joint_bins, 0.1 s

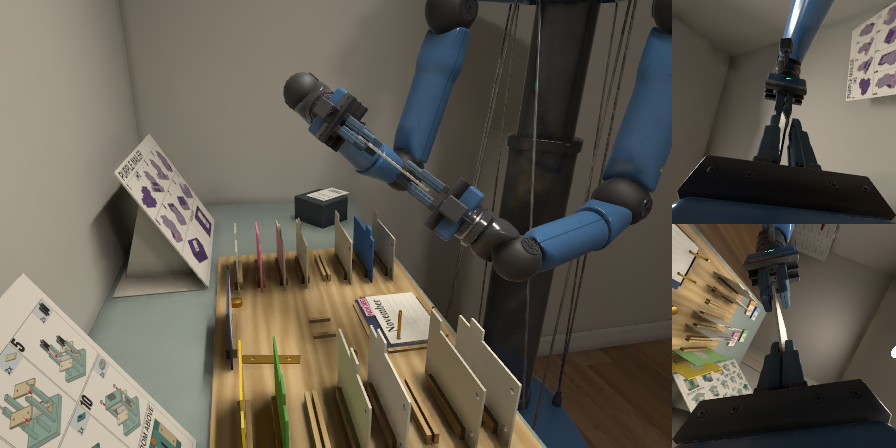R joints 31 10 122 81 -105 7, 484 -213 341, 42 86 -29, -39 46 80, 6. L joints -27 8 82 125 -65 -38, 452 -156 292, 5 -85 52, 38 -47 -80, 16. Torso joints 707. Base. Camera 1171 103 489, -82 -45 -36, -49 87 1

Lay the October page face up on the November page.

128 128 128 128 128 128 0 128 128 128 128 128 128 0 128 128 128 128
